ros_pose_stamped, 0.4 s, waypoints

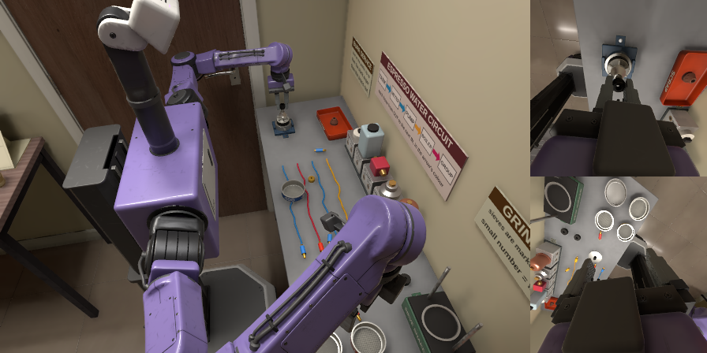R 399 -381 322, 0 0 -100, -77 -64 0, 94. L 381 488 118, 0 0 -100, 100 -7 0, 22. Base. Camera 259 -596 888, 1 68 -73, 99 -11 -9
right_pose: {position: {x: 0.3988, y: -0.3808, z: 0.3221}, orientation: {x: 0.906, y: -0.422, z: 0.000, w: 0.000}}
right_gripper: {position: 0.0940}
left_pose: {position: {x: 0.3806, y: 0.4885, z: 0.1175}, orientation: {x: 0.731, y: 0.683, z: 0.002, w: 0.002}}
left_gripper: {position: 0.0219}
base: {forward: 0.0000, left: 0.0000, turn_left: 0.000}

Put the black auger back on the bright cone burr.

right_pose: {position: {x: 0.3988, y: -0.3809, z: 0.3221}, orientation: {x: 0.906, y: -0.422, z: 0.000, w: 0.000}}
left_pose: {position: {x: 0.3801, y: 0.4887, z: 0.1051}, orientation: {x: 0.731, y: 0.683, z: 0.002, w: 0.002}}
left_gripper: {position: 0.0159}
